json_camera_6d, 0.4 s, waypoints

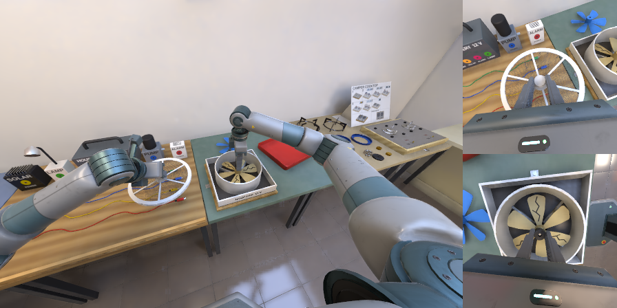R 34 56 752, 0 76 65, 7 65 -76, 29. L -284 80 604, -6 19 98, 100 -6 7, 31. Camera 610, 0 -76 -65
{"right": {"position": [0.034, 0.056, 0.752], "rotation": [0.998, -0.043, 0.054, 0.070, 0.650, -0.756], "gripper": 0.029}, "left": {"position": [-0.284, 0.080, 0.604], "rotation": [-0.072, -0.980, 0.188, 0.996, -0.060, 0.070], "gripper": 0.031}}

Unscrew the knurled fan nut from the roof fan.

{"right": {"position": [0.034, 0.056, 0.752], "rotation": [0.563, -0.540, 0.626, 0.827, 0.372, -0.422], "gripper": 0.000}, "left": {"position": [-0.284, 0.080, 0.604], "rotation": [-0.072, -0.980, 0.187, 0.996, -0.060, 0.070], "gripper": 0.021}}
